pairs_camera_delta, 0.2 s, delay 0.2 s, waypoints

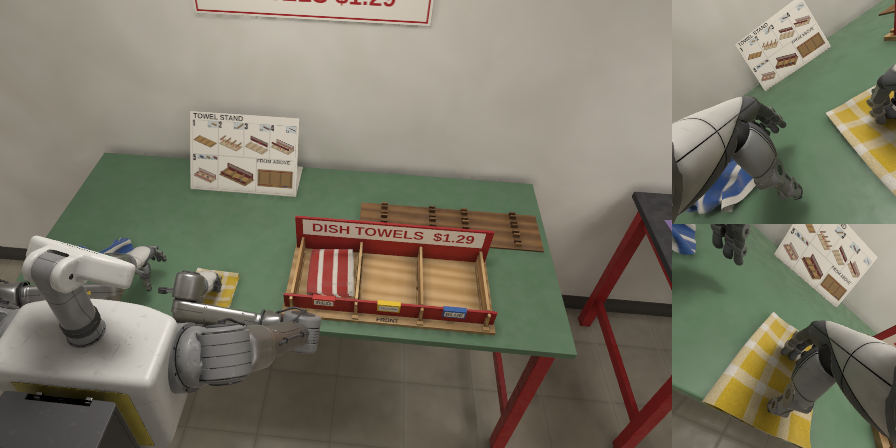R -412 238 1676, -1 71 70, 13 -70 71, 74, tips 11 7 134, 24 97 135, 6 97 135, -11 91 132. L -575 155 1679, 9 60 80, -11 80 -59, 92, tips 10 4 134, 25 -105 136, 7 -105 136, -12 -106 132. Base. Camera 1363, 1 -72 -70

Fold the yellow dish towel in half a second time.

R: position x=-1 y=+8 z=-4 rotation rx=+0.2 ry=+0.1 rz=+0.0 grip=+1 thumb thumb_x=+0 thumb_y=-1 thumb_z=+0 middle middle_x=+0 middle_y=+0 middle_z=+0 ring ring_x=+0 ring_y=+0 ring_z=+0 | L: position x=+0 y=+0 z=+0 grip=-1 thumb thumb_x=+0 thumb_y=-1 thumb_z=+1 index index_x=+0 index_y=+1 index_z=-1 middle middle_x=+0 middle_y=+0 middle_z=+0 ring ring_x=+0 ring_y=+0 ring_z=+0 | base forward=+0 left=-1 turn_left=+0.0
